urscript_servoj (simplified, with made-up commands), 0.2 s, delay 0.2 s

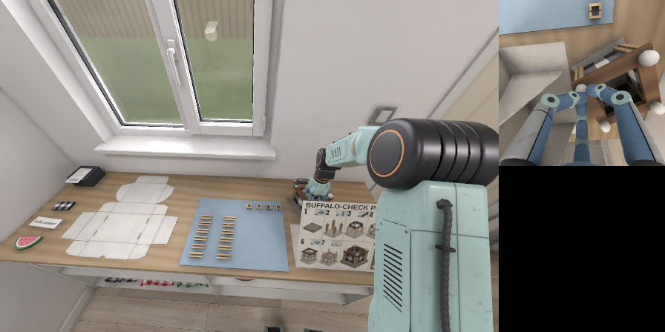R joints 4 34 97 0 42 31, 513 -40 157, 1 -1 -100, 82 -57 1, 7, tips 0 1 140, 14 8 147, -15 9 146. Torso joints 284. Base. Camera 54 215 790, 73 5 -69, 6 -100 0
servoj([0.0712, 0.5874, 1.6874, -0.0014, 0.7282, 0.5358])
rq_move(242)
set_thumb([0.000, 0.001, 0.140])
set_index([0.014, 0.008, 0.147])
set_middle([-0.015, 0.009, 0.146])
set_torso([0.284])
set_base([0.000, 0.000, 0.0000])

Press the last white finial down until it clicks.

servoj([0.0720, 0.5988, 1.6849, 0.0024, 0.7254, 0.5318])
rq_move(191)
set_thumb([0.000, 0.024, 0.123])
set_index([-0.027, -0.016, 0.107])
set_middle([0.025, -0.014, 0.109])
